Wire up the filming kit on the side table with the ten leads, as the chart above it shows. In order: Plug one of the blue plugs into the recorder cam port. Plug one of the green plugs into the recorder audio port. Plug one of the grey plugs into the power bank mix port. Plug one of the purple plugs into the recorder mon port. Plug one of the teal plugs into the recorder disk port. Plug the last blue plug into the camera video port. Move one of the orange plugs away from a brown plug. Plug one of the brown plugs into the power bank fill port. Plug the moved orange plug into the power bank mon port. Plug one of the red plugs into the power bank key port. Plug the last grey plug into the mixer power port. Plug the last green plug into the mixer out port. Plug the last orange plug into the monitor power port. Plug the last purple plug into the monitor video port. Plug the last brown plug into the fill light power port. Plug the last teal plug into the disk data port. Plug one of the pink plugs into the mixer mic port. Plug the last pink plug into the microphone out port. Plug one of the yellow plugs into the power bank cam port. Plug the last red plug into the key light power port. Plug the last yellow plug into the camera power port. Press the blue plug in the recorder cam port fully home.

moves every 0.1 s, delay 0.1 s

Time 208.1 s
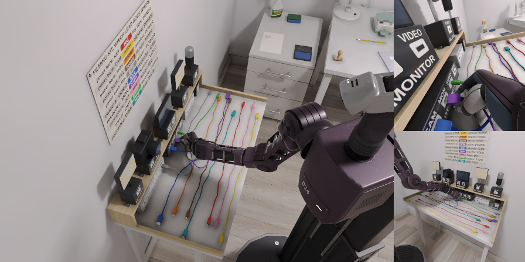C551 R482805485424560523540516590005t506527603i513552606m506538553r492535547l482534543e562752426

R497499498t510530487i506468483
R498499498t510529488i506469484
R499499498
R499499498t509528488
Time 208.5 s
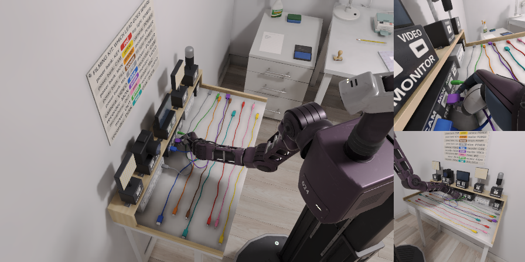C551 R482805484423560523540516590006t507527604i513552606m506538552r491536546l481535542e563752426

Ri506470485
hold
Rt508528488
Ri506471486
hold
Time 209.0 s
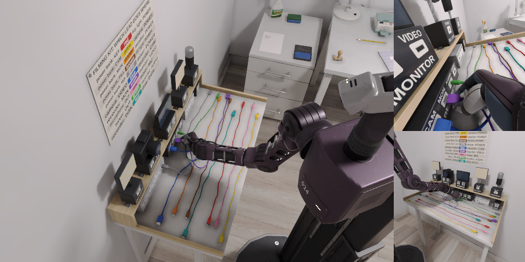C551 R482805484423560523540516590006t507526604i513552606m506538552r491536546l481535542e563752426

hold
R497499498499502501500t508532485i507467482
R496498498499504501500t508533484i507466481
R495498498499505501500t509534484i507465480
R494498498499504501500t510533484
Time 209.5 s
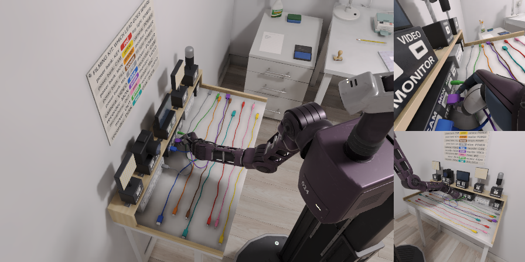C551 R482805484424560526544518588005t506527604i513552606m506538552r491536546l481535542e561752425

R493498498498504501500
R492498498498504501500
hold
R493499498500501500500
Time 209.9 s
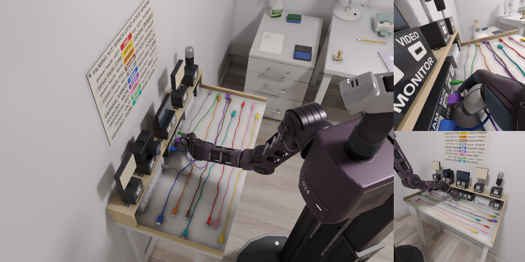C551 R481805484425560529549520585004t504528603i514552606m506538552r491536546l481535542e559752423

hold
hold
R494499499501500504500
R494499499502501508500
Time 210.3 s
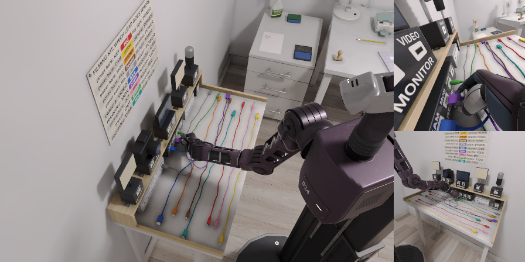C551 R481805484425559530549520585004t504528603i514552606m506538552r491536546l481535542e559752423

R494500499503502510500
R494500498503502510500
R494499498502502510500
R493498500502502511500
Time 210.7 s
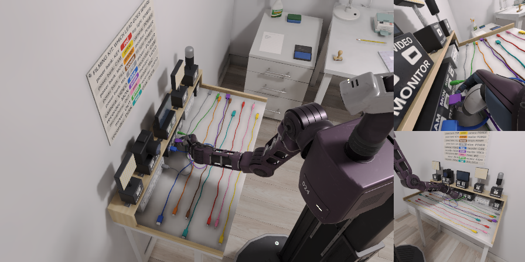C551 R481805484419549534550524583004t503529603i514552606m506538552r491536546l481535542e559753421

R492494503504502512500e485500482
R494497500503501510500e476499468
R494501496e478498473
R495503496
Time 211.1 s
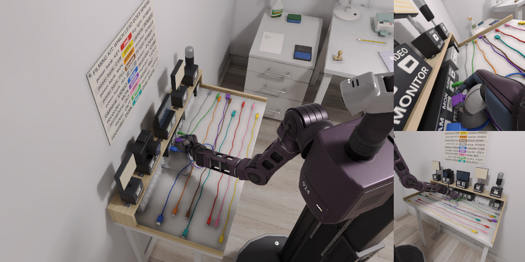C551 R481804484415538537549528583002t500530602i514551606m506538552r491536546l481535542e553753412

hold
hold
hold
hold
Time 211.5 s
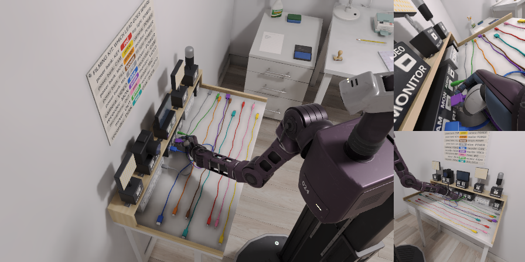C551 R481804484415538537549528583002t500530602i515551606m506538552r491536546l481535542e553753411

hold
hold
hold
hold
hold
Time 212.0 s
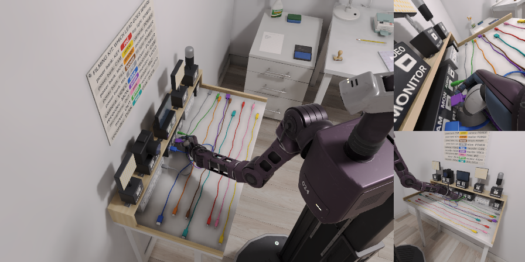C551 R481804484415538537549528583002t500530602i515551606m506538552r491536546l481535542e553753411

R496499497t515529487i505467481
R498499496t515527489i505469484
R499499496t515525491i504471486
R501499497t516524492i504474487
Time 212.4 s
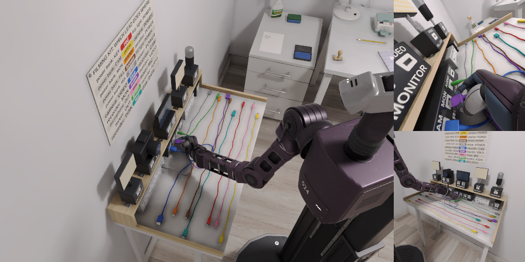C551 R481804484415538537548528583002t498529602i515548606m506538552r491536546l481535542e554753411

R504498497499499497500i504475488
R506496497499498494500t517525492i504477488
R507495498499497492500t517525492i504478489
R508496498498497492500
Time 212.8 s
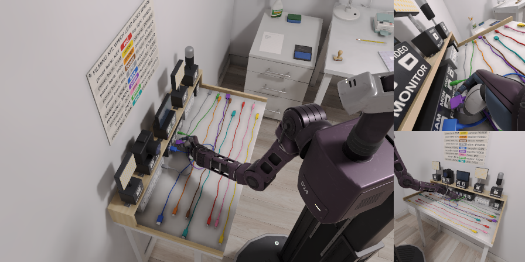C551 R483803483417544534548525584003t497527602i514546605m506538552r491536546l481535542e556754409

R508496498498497492500t517525493i504478490e509502498
R507496497499497493500e508502499
R504497497499497495500e506501500
Re502500501
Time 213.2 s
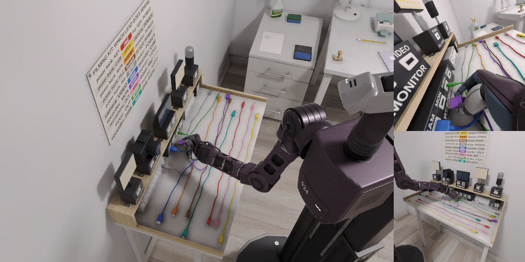C551 R486802482420552530547523585005t499525603i514547606m506538552r491536546l481535542e559754408

hold
hold
hold
hold
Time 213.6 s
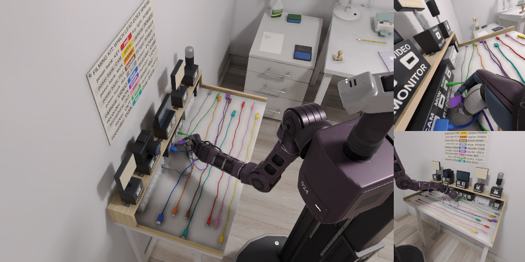C551 R486803482420553529546523586005t500525604i514547606m506538552r491536546l481535542e559754408

R501499499
hold
hold
hold
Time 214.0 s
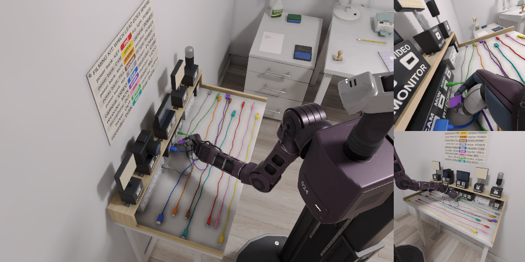C551 R486802482420553529546523586006t501524604i514547606m506538552r491536546l481535542e559754408

hold
hold
hold
hold
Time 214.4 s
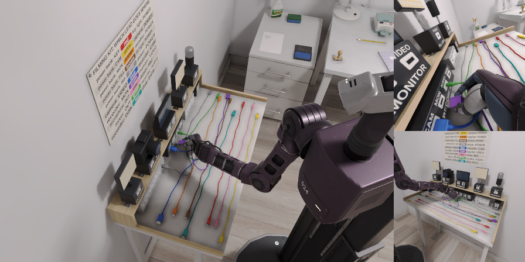C551 R486802482420553529546523586006t502524604i514547606m506538552r491536546l481535542e559754408

hold
hold
hold
hold
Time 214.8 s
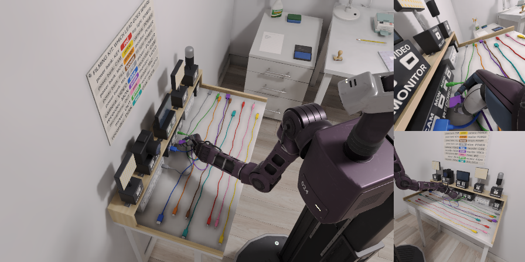C551 R486802482420553529546523586006t502524604i514547606m506538552r491536546l481535542e559754408

hold
hold
hold
hold
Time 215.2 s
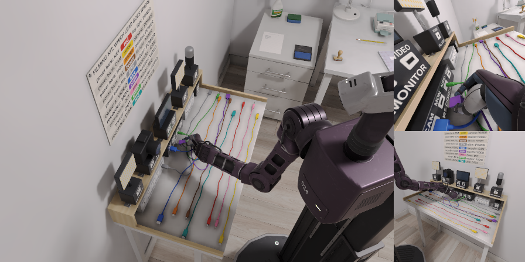C551 R486802482420553529546523586006t503524605i514548606m506538552r491536546l481535542e559754408

hold
hold
hold
hold
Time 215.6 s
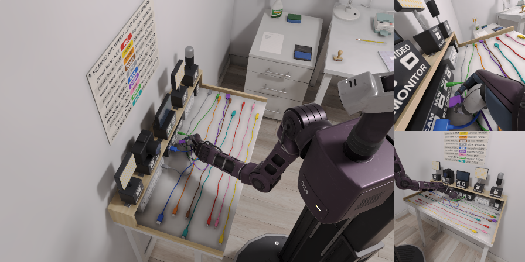C551 R486802482420553529546523586007t503523605i514548606m506538552r491536546l481535542e559754408

hold
Rt510529491
hold
hold
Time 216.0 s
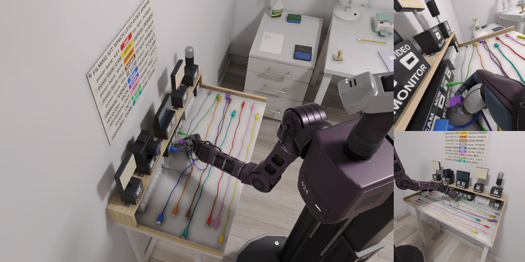C551 R486802482420553529546523586007t503524605i514548606m506538552r491536546l481535542e559754408

hold
hold
hold
hold
hold
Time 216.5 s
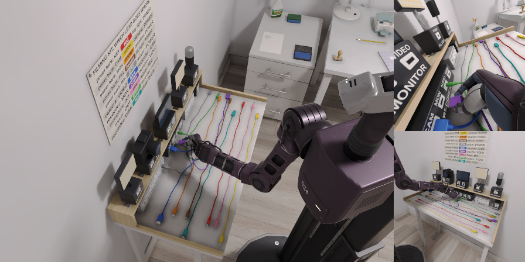C551 R486802482420553529546523586006t503524605i514548606m506538552r491536546l481535542e559754408

hold
hold
hold
hold
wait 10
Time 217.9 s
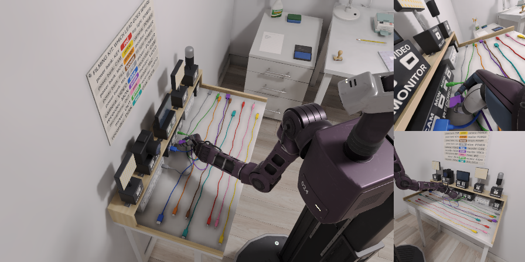C551 R486802482420553529546523586006t503524605i514548606m506538552r491536546l481535542e559754408

hold
hold
hold
hold
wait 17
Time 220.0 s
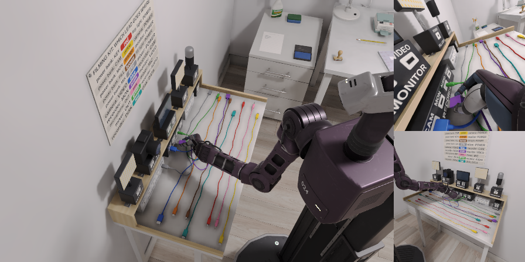C551 R486802482420553529546523586007t503524605i514548606m506538552r491536546l481535542e559754408

hold
hold
hold
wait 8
Rt510524493i503481492l501499502
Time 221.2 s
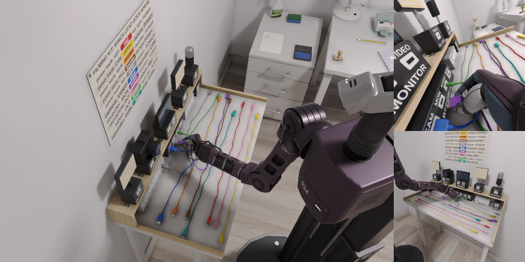C551 R486802482420553529546523586006t503524605i514548606m506538552r491536546l481535542e559754408

hold
Rl501499502
Rl501499501
Rt509523494i500482493l501498501
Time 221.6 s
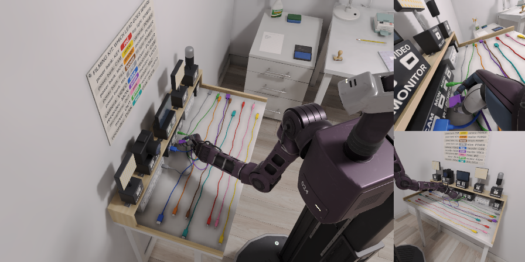C551 R486802482420553529546523586006t503524605i516548606m506538552r491536547l482534544e559754408

Rt509522494
hold
hold
hold
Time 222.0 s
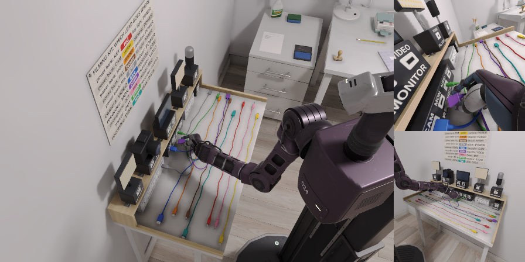C551 R486802482420553529546523586000t502529604i523545606m506538552r491536547l482532545e559754408

hold
hold
hold
hold
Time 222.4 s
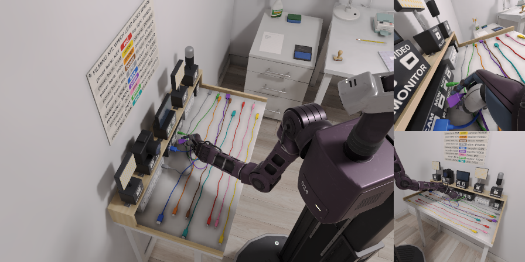C551 R486802482420553529546523586000t501530603i523545606m505538552r491536547l482532545e559754408

hold
hold
hold
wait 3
R503494498
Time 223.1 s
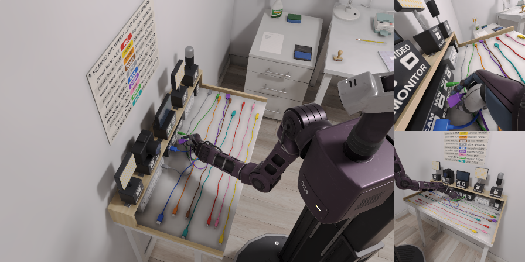C551 R486802482420553529546523586000t501530603i523545606m505538552r491536547l482532545e559754408

R507488495
R512483483499501499500e520504488
R516480470497502499500e529504486
R516483454494503499500e535503486
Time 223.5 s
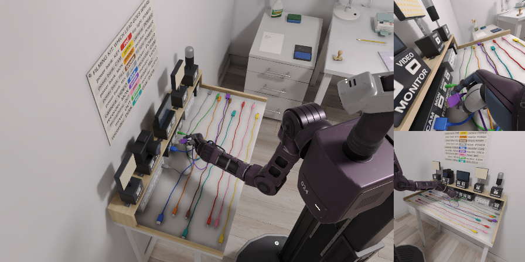C551 R490796476421554529548524584000t501530603i523545606m505538552r491536547l482532545e567756404

R515488444492504499500e535500489
R514494438490504498500e532499492
R514499437489504498500e527498496
R514507438489505498500e523499501
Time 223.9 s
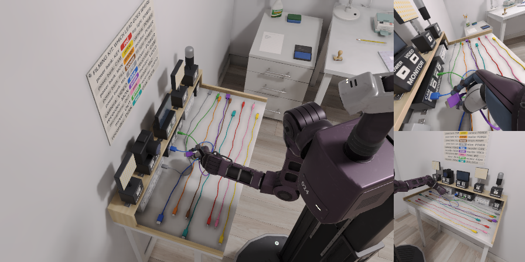C551 R497793452424560526553533578000t501530603i523545606m505538552r491536547l482532545e580755400

R513515441489505498500e517499505
R508525445490504499500e507500507
R500530452492503499500e495501509
R486526469495502499500e479502515
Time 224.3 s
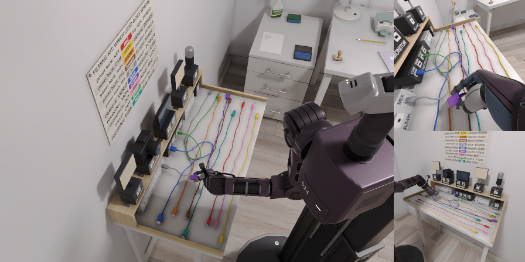C551 R500802430427564522558542569000t501530603i523545606m505538552r491536547l482532545e584755402

R474518487497501499500e469502514
R475509498e473501505
R484504500e484500497
Re494500496
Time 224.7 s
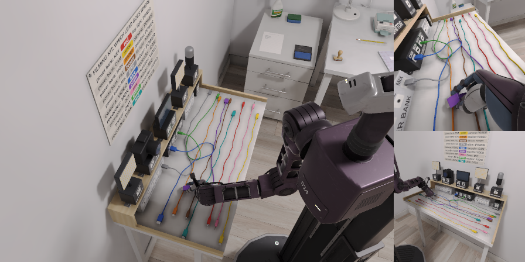C551 R491807427428566522560543568000t501531603i523545606m505538552r491536547l482532545e574756404

hold
hold
hold
hold
hold
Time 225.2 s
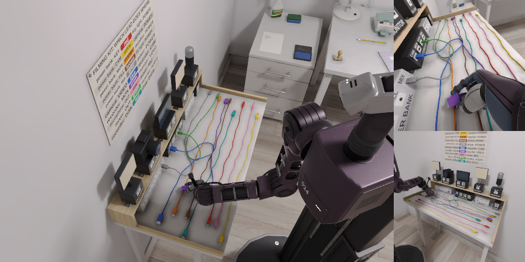C551 R491807427428566521559544568000t501531603i523545606m505538552r491536547l482532545e574756404

hold
hold
hold
hold
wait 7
